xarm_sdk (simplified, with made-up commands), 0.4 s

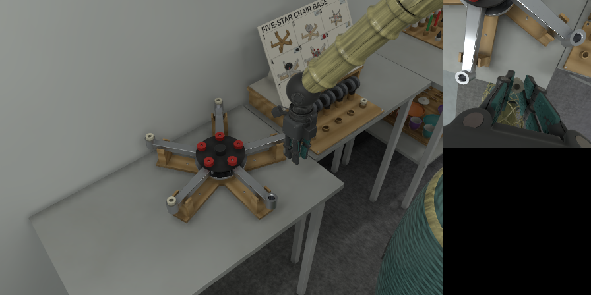R 524 -159 160, 0 -1 -100, -30 -95 1, 21. Camera 192 629 1033, 43 -56 -71, -82 -57 -4
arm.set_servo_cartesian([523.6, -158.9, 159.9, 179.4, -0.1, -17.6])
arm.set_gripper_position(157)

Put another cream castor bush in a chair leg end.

arm.set_servo_cartesian([527.7, -52.5, 159.4, 180.1, 0.0, -17.5])
arm.set_gripper_position(97)
